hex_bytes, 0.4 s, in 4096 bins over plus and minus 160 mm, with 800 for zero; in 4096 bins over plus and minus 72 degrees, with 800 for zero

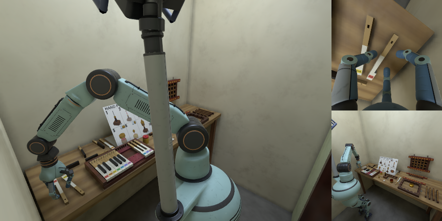R -472 600 532, 1 100 1, -68 2 -73, 50, tips 0 -33 146, 28 16 146, -28 17 147. Base. Camera 649, 0 37 93, 100 -1 0

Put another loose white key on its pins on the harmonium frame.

8077FA87A80180080CB6080083E8007D57E07FF8387D87FF800800800
